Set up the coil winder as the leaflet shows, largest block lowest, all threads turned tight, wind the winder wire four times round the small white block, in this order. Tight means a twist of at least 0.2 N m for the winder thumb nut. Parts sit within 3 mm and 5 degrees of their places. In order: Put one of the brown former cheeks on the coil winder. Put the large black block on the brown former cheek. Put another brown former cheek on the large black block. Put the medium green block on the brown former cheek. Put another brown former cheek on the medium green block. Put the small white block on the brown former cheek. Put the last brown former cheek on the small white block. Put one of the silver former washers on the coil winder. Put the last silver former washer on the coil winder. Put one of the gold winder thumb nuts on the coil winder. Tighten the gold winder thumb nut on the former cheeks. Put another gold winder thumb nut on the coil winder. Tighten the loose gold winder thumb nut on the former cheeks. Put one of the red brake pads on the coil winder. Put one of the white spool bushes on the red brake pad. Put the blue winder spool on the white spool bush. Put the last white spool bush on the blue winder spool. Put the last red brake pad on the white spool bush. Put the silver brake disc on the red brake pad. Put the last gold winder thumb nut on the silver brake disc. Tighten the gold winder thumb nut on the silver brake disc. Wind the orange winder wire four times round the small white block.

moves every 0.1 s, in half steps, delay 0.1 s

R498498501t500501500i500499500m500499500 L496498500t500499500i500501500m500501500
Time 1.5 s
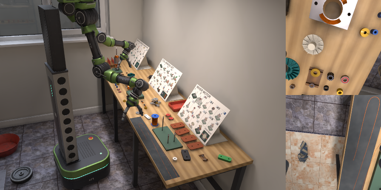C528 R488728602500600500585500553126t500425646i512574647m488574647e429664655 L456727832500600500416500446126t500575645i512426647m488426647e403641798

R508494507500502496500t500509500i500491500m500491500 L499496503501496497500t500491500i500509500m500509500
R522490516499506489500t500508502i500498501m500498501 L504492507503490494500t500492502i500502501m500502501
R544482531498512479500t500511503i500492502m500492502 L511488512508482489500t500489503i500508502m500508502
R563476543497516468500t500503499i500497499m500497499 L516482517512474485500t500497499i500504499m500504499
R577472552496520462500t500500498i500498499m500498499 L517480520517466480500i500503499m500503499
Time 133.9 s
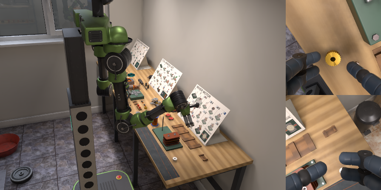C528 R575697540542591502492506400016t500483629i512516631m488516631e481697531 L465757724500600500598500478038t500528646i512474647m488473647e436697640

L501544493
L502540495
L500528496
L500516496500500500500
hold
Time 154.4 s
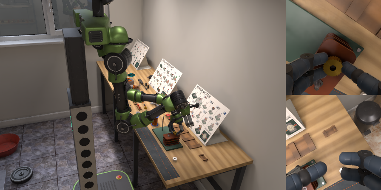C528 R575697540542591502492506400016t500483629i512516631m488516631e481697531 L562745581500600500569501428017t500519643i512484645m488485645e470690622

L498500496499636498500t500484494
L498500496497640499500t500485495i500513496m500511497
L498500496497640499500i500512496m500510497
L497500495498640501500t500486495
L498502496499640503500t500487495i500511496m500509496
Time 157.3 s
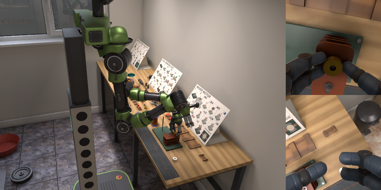C528 R575697540542591502492506400016t500483629i512516631m488516631e481697531 L562745581499600501552502414023t500521644i512481646m488481646e473688622

L502500495498458496500t500489496i500509497m500509497
L500502496499526498500t500481493i500514495m500514495
L500502496502580499500t500484494
L498502496500618500500
L498502496500634500500t500486495m500511497
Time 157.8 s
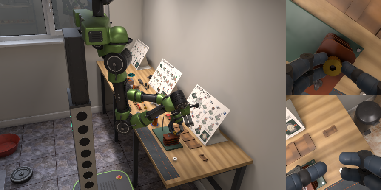C528 R575697540542591502492506400016t500483629i512516631m488516631e481697531 L562745581500600501569501428018t500518644i512484646m488484645e470690622

L498500496497638499500t500487495i500512496m500510497
L498500496497640499500t500487496i500511496
L498502496498640501500t500488496m500509497
L498502496498640501500i500510496
L498502496499638503500t500489496i500510497
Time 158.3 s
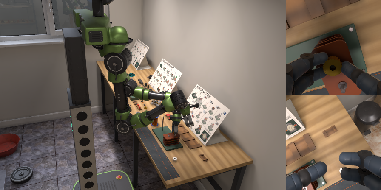C528 R575697540542591502492506400016t500483629i512516631m488516631e481697531 L561745581501600501482501402018t500519644i512484646m488484646e483683621

L498502496499630503500t500492498i500507498m500506498
L497500495499592503500t500497499i500503499m500502499
L497500495499542503500t500501500i500499500m500499500
L500502496500474500500t500502500i500499500m500499500
L502502495500420500500
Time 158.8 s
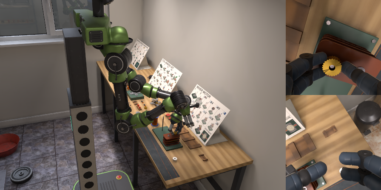C528 R575698540542591502492506400016t500483629i512516631m488516631e481697531 L561745581500600500419500442020t500519644i512482646m488482646e496673616

L503504496500382500500
L501502497500366500500
L501502497500362500500t500499500
L500502496499360498500
L502500495499360498500
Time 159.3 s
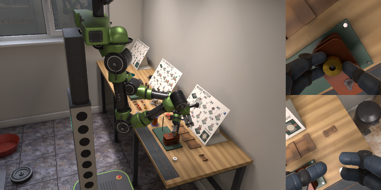C528 R575697540542591502492506400016t500483629i512516631m488516631e481697531 L561745581500600501477501403023t500521644i512481646m488482646e484682621

L503500496499360498500
L503500496499362498500
L503502496498370496500t500502501i500499500m500499501
L503500496500406496500t500495499i500505499m500504499
L503500496500456496500t500487496i500511497m500510497
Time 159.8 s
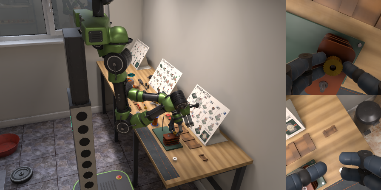C528 R575697540542591502492506400016t500483629i512516631m488516631e481697531 L561745581498600501567502425023t500521645i512481646m488482646e471689622

L500502496501526497500t500482493i500515495m500514495
L498502496500582500500t500485494i500512495
L498502496500618500500t500487495i500512496m500512496
L498502496500632500500t500488496i500510497m500510497
L497502495497638499500t500489496i500509497m500509497
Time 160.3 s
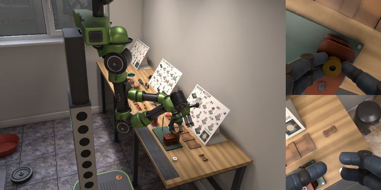C528 R575697540542591502492506400016t500483629i512516631m488516631e481697531 L562745581499600501556501417018t500518644i512484646m488484646e472689622

L498502496497640499500t500490497i500508498m500508498
L498502496498640501500t500491497
L498502496498640501500i500507498m500507498
L498502496499638503500t500492498
L498502496499630503500t500494498i500505498m500505498
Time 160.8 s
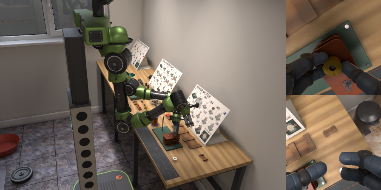C528 R575697540542591502492506400016t500483629i512516631m488516631e481697531 L561745581501600501463501407018t500519644i512483646m488484646e486681620

L498502496499592503500t500498499i500502499m500502499
L498502496499542503500t500501500i500499500m500499500
L500502496500474500500t500502500i500498500m500498500
L500502496500420500500t500502500
L501502497500382500500i500499500m500499500
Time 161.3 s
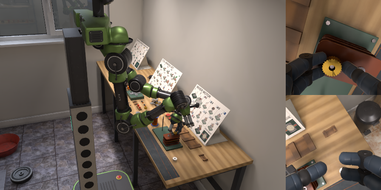C528 R575698540542591502492506400016t500483629i512516631m488516631e481697531 L561745581500600500421500439022t500520644i512481646m488482646e495673616

L501502497500366500500
L503500496500362500500t500499500
L502500495499362498500
L503500496499362498500t500499500i500498500m500498500
L501502497499362498500
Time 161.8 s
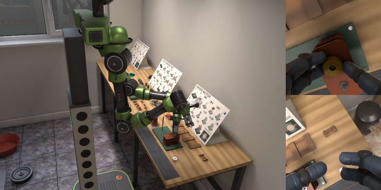C528 R575697540542591502492506400016t500483629i512516631m488516631e481697531 L561745581500600501496501400023t500521644i512481646m488481646e481684621

L501502497498362496500
L501502497498368496500t500502501i500503500m500503500
L503500496498406496500t500496499i500505499m500504499
L502500495498458496500t500488496i500510497m500510497
L500502496499526498500t500479491i500515494m500515494
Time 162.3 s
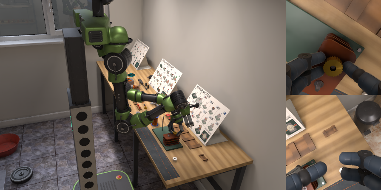C528 R575697540542591502492506400016t500483629i512516631m488516631e481697531 L562745581499600500577501436023t500521645i512481646m488481646e470690622

L498502496502582499500t500485494i500512496m500512496
L498502496500618500500t500487495
L498500496500634500500m500510497
L498500496498638501500m500509497
L498500496498640501500t500488496i500510497
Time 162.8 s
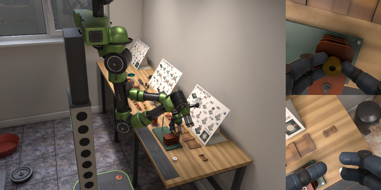C528 R575697540542591502492506400016t500483629i512516631m488516631e481697531 L562745580500600501540501408018t500518644i512483646m488484645e474688623

L498502496498640501500
L498502496498640501500m500508498
L498502496498640501500t500489496i500509497
L498500496497634504500
L498500496497598504500m500507498
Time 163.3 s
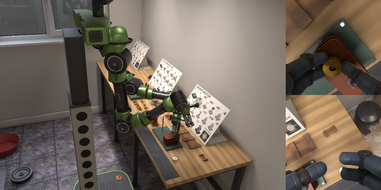C528 R575697540542591502492506400016t500483629i512516631m488516631e481697531 L561745581502600501447502415018t500518644i512483646m488484646e489679619

Lt500490497i500508497
L498500496499522503500
hold
Lt500491497
L500502496t500492497
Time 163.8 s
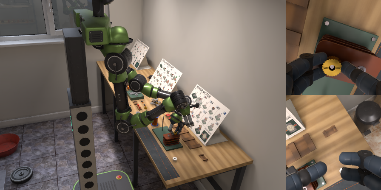C528 R575697540542591502492506400016t500483629i512516631m488516631e481697531 L561745581500600499417500445018t500518644i512483646m488483646e496672615

Li500508497m500507497
Lt500493498
Lm500507498
Lt500496499i500504499m500503499
L500502496500498500500t500500499i500501500m500500501
L500502496502472499500t500501500i500499500m500499500
L501502497502432499500t500502500i500498500m500498500
L503504496500394500500
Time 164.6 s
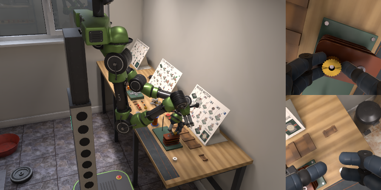C528 R575697540542591502492506400016t500483629i512516631m488516631e481697531 L561745580500600500418500443021t500519644i512481646m488481647e496672616

L501504497500372500500
L501502497498364501500
L501500497497362499500
L501500497497362499500m500499500
L501502497499362498500
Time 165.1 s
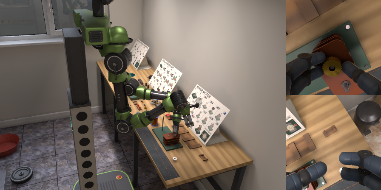C528 R575697540542591502492506400016t500483629i512516631m488516631e481697531 L562745580500600501487501401024t500521644i512480646m488480646e483683621

L501502497499362498500
L501502497499362498500
L500500496499386498500i500501500m500501500
Lt500493498i500506498m500507498
L500502496499492498500t500485495i500513496m500513496
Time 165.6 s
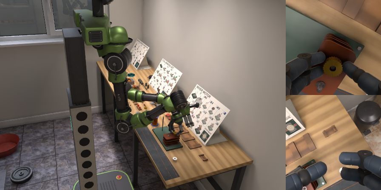C528 R575697540542591502492506400016t500483629i512516631m488516631e481697531 L562745581499600500573501431025t500521645i512480646m488479646e470690622

L500504496502556499500t500479491i500517494m500517494
L498502496502602499500t500484493i500513495m500511496
L498502496500628500500t500484494i500513496
L498502496498638501500t500486495i500512496m500510497
L498502496498640501500t500487495m500509497
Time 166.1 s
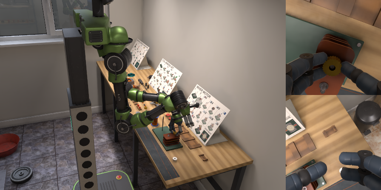C528 R575697540542591502492506400016t500483629i512516631m488516631e481697531 L562745580500600501549501413017t500518644i512483646m488484645e473688622

L498502496497640499500i500511496
L498502496498640501500t500488496m500508498
L499502498498640501500i500510497
L499502498499640503500
L498502496497616504500t500494498i500505499m500504499
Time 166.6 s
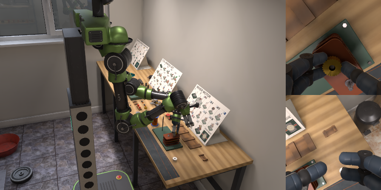C528 R575697540542591502492506400016t500483629i512516631m488516631e481697531 L561745581502600501456502410018t500518644i512483646m488484646e487680620

Lt500499500i500501500m500500499
L500502496499510503500t500501500i500499500m500499500
L500504496501446502500t500501500i500499500m500499500
L500504496501400502500
L500502496500374500500
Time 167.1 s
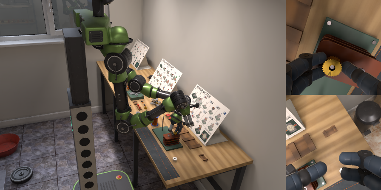C528 R575698540542591502492506400016t500483629i512516631m488516631e481697531 L561745581501600500425500434021t500520644i512482646m488482646e494674617

L501502497498364501500
L501500497497362499500m500501499
L501502497497362499500t500500499
L501502497499362498500
L501502497499362498500t500499499
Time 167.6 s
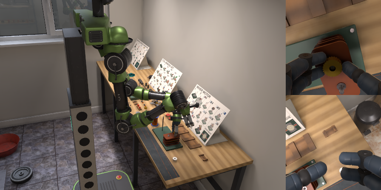C528 R575697540542591502492506400016t500483629i512516631m488516631e481697531 L562745580500600501506501400022t500520644i512481646m488481646e480685622

L501500497499362498500
L502500495499386498500t500500501i500502500m500500501
Lt500492498i500509497m500506498
L500502496499492498500t500483494i500515495m500513496
L498502496500556500500t500482492i500516493m500516494
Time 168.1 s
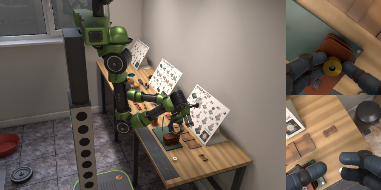C528 R575697540542591502492506400016t500483629i512516631m488516631e481697531 L562745581499600500579501439021t500520644i512483646m488481646e470690622

L498502496500602500500t500483493i500516494
L497502495500628500500t500484494i500514495m500513496
L497502495499636498500t500485494
L497502495497640499500i500512496m500512497
L498502496498640501500t500486495m500511496
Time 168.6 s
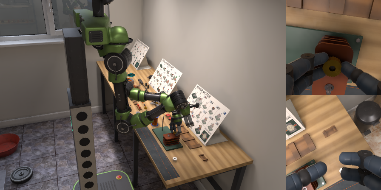C528 R575697540542591502492506400016t500483629i512516631m488516631e481697531 L562745581500600501530501405017t500518643i512484646m488483645e476687622

L498502496498640501500t500487495i500512496
L498502496498638501500t500488496i500511496m500510496
L496502497498638501500m500510497
L496502497499614503500t500494498i500505498m500505498
Lt500500499i500501500m500501500
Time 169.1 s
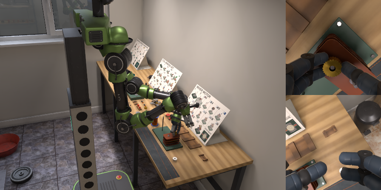C528 R575697540542591502492506400016t500483629i512516631m488516631e481697531 L561745581501600500438501421018t500518644i512484646m488483645e491677618

L498502496501508502500t500501500i500499500m500499500
L500502496500444500500t500501500m500499500
L501502497500398500500
L501502497500372500500
L501502497500362500500
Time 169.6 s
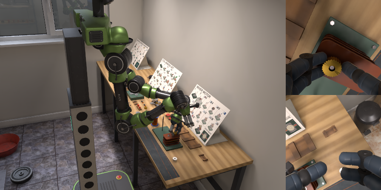C528 R575697540542591502492506400016t500483629i512516631m488516631e481697531 L561745580501600500434501424022t500520644i512482646m488481646e492676618

L502502495497358499500
L503500496497358499500
L503500496497358499500
L503500496499360498500
L503500496500360496500
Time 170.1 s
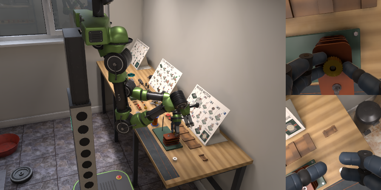C528 R575697540542591502492506400016t500483629i512516631m488516631e481697531 L561746581499600501524501403022t500521644i512482646m488481646e477687622

L503498496500386496500t500500501i500502500m500501500
L502498495497428495500t500491498i500508498m500508498
L502500495498492496500t500482493i500514494m500514495
L500502496499556498500i500514494
L500502496502602499500t500488496i500511497m500509498
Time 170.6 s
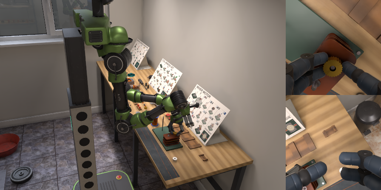C528 R575697540542591502492506400016t500483629i512516631m488516631e481697531 L562745581500600500580500439018t500519644i512484646m488484645e469690622

L500500496500626500500t500490497i500510497m500507498
L500500496499636498500t500489496i500511497m500508498
L500500496497640499500t500487495m500509497
L498502496497640499500i500512496
L498502496498640501500t500488496i500511496
